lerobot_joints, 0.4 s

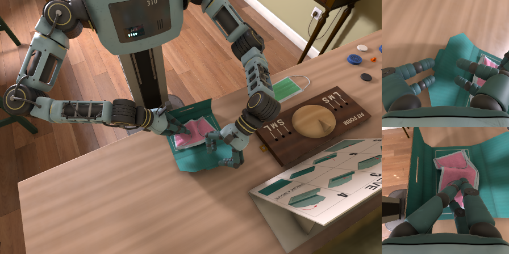R joints 49 48 -64 116 84 -54 61, 425 -18 33, 9 71 -70, 99 -12 0, 0, tips 19 23 127, 19 34 141, -19 9 139, -19 -12 139. L joints 60 21 -49 66 84 -74 50, 600 29 63, 10 -67 -74, -95 -29 13, 32, tips 18 24 109, 19 -24 109, -19 -26 111, -19 24 109. Torso joints 608. Base. Camera 823 -161 716, -47 23 -85, 43 90 0
{"right_j1.pos": 49.0, "right_j2.pos": 48.4, "right_j3.pos": -63.9, "right_j4.pos": 115.7, "right_j5.pos": 83.8, "right_j6.pos": -53.7, "right_j7.pos": 60.9, "right_grip.pos": 0, "right_thumb_x.pos": 18.7, "right_thumb_y.pos": 23.1, "right_thumb_z.pos": 127.0, "right_index_x.pos": 18.6, "right_index_y.pos": 34.4, "right_index_z.pos": 141.0, "right_middle_x.pos": -18.6, "right_middle_y.pos": 8.5, "right_middle_z.pos": 139.1, "right_ring_x.pos": -18.6, "right_ring_y.pos": -12.3, "right_ring_z.pos": 139.0, "left_j1.pos": 60.1, "left_j2.pos": 20.7, "left_j3.pos": -49.3, "left_j4.pos": 66.4, "left_j5.pos": 84.5, "left_j6.pos": -74.3, "left_j7.pos": 50.2, "left_grip.pos": 29, "left_thumb_x.pos": 18.5, "left_thumb_y.pos": 24.3, "left_thumb_z.pos": 109.2, "left_index_x.pos": 18.6, "left_index_y.pos": -24.1, "left_index_z.pos": 109.3, "left_middle_x.pos": -18.6, "left_middle_y.pos": -26.5, "left_middle_z.pos": 110.7, "left_ring_x.pos": -18.6, "left_ring_y.pos": 24.2, "left_ring_z.pos": 109.4, "t1.pos": 607.6, "forward.pos": 0.0, "left.pos": 0.0, "turn_left.pos": 0.0}

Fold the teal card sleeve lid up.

{"right_j1.pos": 48.5, "right_j2.pos": 47.8, "right_j3.pos": -64.5, "right_j4.pos": 114.7, "right_j5.pos": 83.3, "right_j6.pos": -53.5, "right_j7.pos": 60.5, "right_grip.pos": 0, "right_thumb_x.pos": 18.7, "right_thumb_y.pos": 35.2, "right_thumb_z.pos": 117.3, "right_index_x.pos": 18.6, "right_index_y.pos": 13.5, "right_index_z.pos": 140.0, "right_middle_x.pos": -18.6, "right_middle_y.pos": 13.3, "right_middle_z.pos": 139.9, "right_ring_x.pos": -18.6, "right_ring_y.pos": -14.3, "right_ring_z.pos": 140.0, "left_j1.pos": 56.9, "left_j2.pos": 26.3, "left_j3.pos": -47.2, "left_j4.pos": 78.5, "left_j5.pos": 86.2, "left_j6.pos": -75.0, "left_j7.pos": 47.6, "left_grip.pos": 30, "left_thumb_x.pos": 18.5, "left_thumb_y.pos": 25.3, "left_thumb_z.pos": 109.2, "left_index_x.pos": 18.6, "left_index_y.pos": -24.4, "left_index_z.pos": 109.4, "left_middle_x.pos": -18.6, "left_middle_y.pos": -21.0, "left_middle_z.pos": 107.3, "left_ring_x.pos": -18.6, "left_ring_y.pos": 25.2, "left_ring_z.pos": 109.4, "t1.pos": 606.7, "forward.pos": 0.1, "left.pos": 0.0, "turn_left.pos": 0.0}
